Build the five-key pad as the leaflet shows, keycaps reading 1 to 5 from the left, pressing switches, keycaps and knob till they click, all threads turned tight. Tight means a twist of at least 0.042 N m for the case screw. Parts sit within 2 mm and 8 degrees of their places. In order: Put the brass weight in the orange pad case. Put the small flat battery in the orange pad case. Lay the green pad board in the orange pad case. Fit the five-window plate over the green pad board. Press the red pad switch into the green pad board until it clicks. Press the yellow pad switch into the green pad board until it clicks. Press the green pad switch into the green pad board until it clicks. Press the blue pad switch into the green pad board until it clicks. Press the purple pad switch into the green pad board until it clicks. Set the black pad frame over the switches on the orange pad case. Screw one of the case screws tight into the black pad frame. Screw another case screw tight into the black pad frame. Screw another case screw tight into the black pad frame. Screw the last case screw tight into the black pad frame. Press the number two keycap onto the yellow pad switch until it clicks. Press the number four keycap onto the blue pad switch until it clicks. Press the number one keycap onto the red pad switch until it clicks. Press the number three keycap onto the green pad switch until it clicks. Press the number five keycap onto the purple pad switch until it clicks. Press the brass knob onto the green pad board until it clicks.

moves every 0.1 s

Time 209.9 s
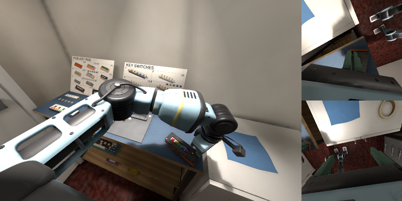C536 R614569269500600501595500467110e633517194 L553611303501600500409501459005e477543310

L500499500501554500500e500501500
L500499500500554500500
L500500500500554500500e500500500
L500500500500554500500
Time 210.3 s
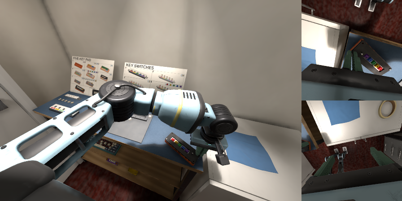C536 R614569269500600501595500467110e633517194 L553611303501600500408501539005e477544310

L500499500500554500500
L500499500500554500500e501501500
L500499500500554500500
L500499500500550500500
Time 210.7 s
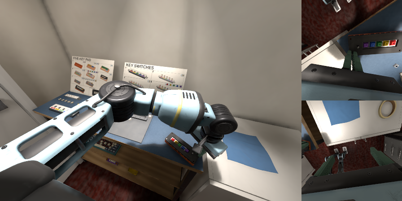C536 R614569269500600501595500467110e633517194 L553611304501600500466500594005e477545310

L501499500500531500500
L501499500500511500500
hold
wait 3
L500499499
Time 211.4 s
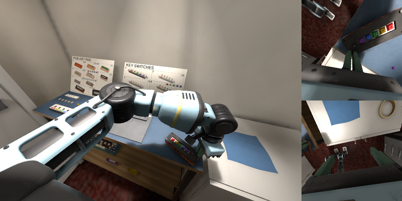C536 R614569269500600501595500467110e633517194 L553611304501600500493500600005e477546310

hold
hold
hold
L500499500500500500510
L500499500500500500507
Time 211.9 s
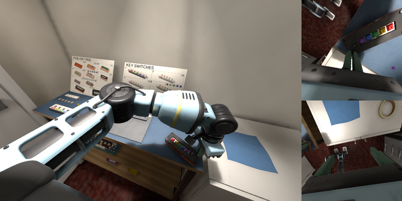C536 R614569269500600501595500467110e633517194 L553611303501600500493500600008e477546310

hold
L500500500
L500500500500488500500
L500500500500466500500e500496500
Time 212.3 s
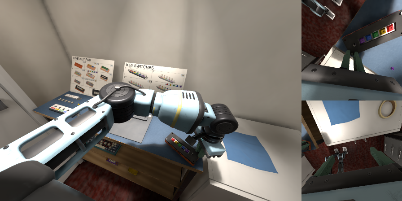C536 R614569269500600501595500467110e633517194 L553611303501600500486500599012e477546310

L500500500500451500500
L500500500500447500500e499498500
L500500500500447500500
L500500500500446500500e501496499
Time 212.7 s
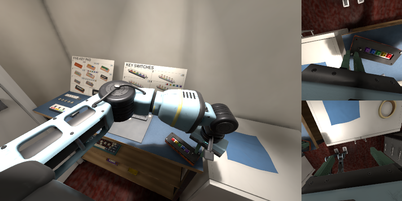C536 R614569269500600501595500467110e633517194 L553611303501600500420501561012e477545310

L500500500500446500500
L500500500500445500500e499497500
L500501500500445500500
L500500500500446500500e499496500
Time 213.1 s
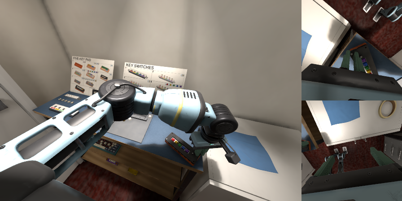C536 R614569269500600501595500467110e633517194 L553611303501600500402501482012e477544310

L500500500500446500500
L500500500500446500500e501495499
L500499500500445500500
L500500500500446500500e500495499
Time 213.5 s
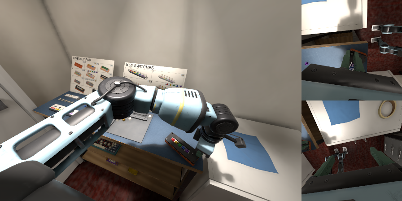C536 R614569269500600501595500467110e633517194 L553611304501600500447501415012e478542309

L500501500499447500500
L500500500500446500500e501495499
L500500500500445500500
L500499500500446500500e500494499
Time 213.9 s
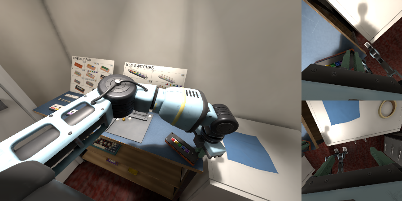C536 R614569269500600501595500467110e633517194 L553611303501600500526500403012e478540309

L499500500500446500500
L500500500500446500500
L500500500500446499500e501493499
L500500500500446499500
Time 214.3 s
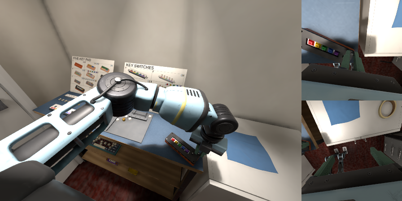C536 R614569269500600501595500467110e633517194 L553611303501600500589499454012e478537309

L500500500500446500500
L500500500499446500500e502494498
L500500500500446500500
L500500500500445500500
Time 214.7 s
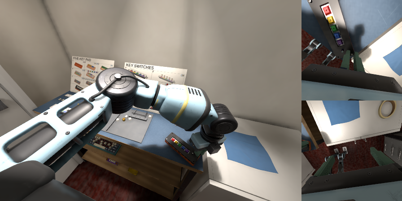C536 R614569269500600501595500467110e633517194 L553611304501600500594499534012e479535308

L500500499500446500500e503492497
L499500500500446500500
L500500500500459500500
L500500501500480500500
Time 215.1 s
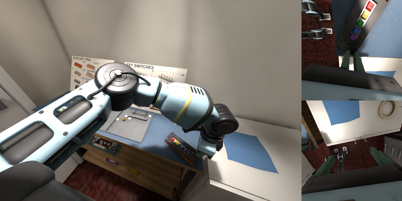C536 R614569269500600501595500467110e633517194 L553610303501600500546499589012e480532307

hold
hold
hold
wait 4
L500501500500500500488
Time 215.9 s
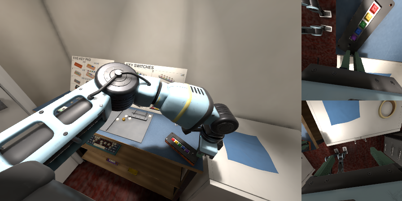C536 R614569269500600501595500467110e633517194 L553610303501600500542500591012e480532307

hold
hold
hold
L500500500500512500500e500500500
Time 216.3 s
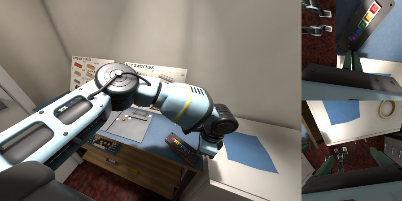C536 R614569269500600501595500467110e633517194 L553611303501600500544499590005e480532307

L500500500500534500500
L500500500500549500500e498505502
L500500500500554500500
L500500500500554500500
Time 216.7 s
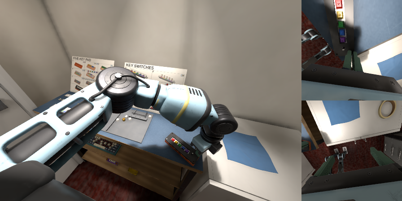C536 R614569269500600501595500467110e633517194 L553611304501600500593499537005e479535308

L500500500500554500500e498506502
L500500500500553500500
L499500500500555500500
L499500500500554500500e499506502
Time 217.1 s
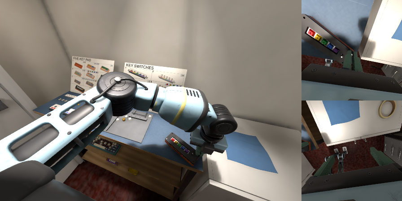C536 R614569269500600501595500467110e633517194 L553611304501600500590499457005e478538309

L499500500500554500500
L499500500500554501500e501503500
L500500501500554500500
L500500501500554500500
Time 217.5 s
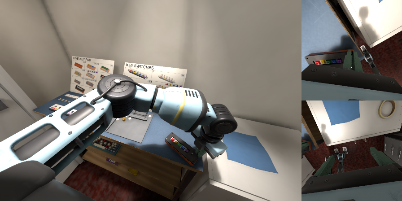C536 R614569269500600501595500467110e633517194 L553611304501600499530499405005e478540309

L500500501501554500500e498504501
L500500500501555500500
L500500501501554500500e501502500
L500500500500554500500
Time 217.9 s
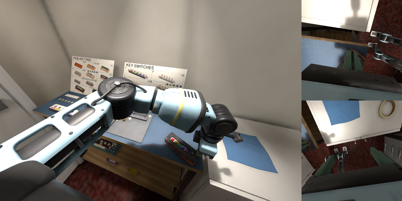C536 R614569269500600501595500467110e633517194 L553611304501600500450501413005e478542310

L500500500500554500500e500501500
L500500500500554500500
L500500500500554500500
L500500500501555500500e498503501
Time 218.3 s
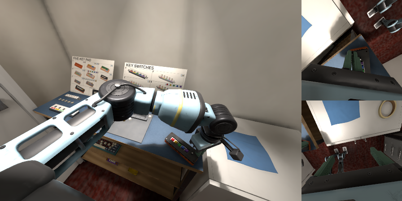C536 R614569269500600501595500467110e633517194 L553611304501600500402501478005e477544310

L500500500501554500500
L500500500500554500500e500501500
L500500500500554500500
L501500500500554500500
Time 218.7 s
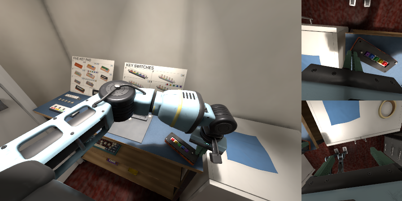C536 R614569269500600501595500467110e633517194 L553611304501600500418501557005e477545310

L501500499500554500500e500502500
L501499499500554500500
L501499499500554500500
L501499499500542499500e498500501
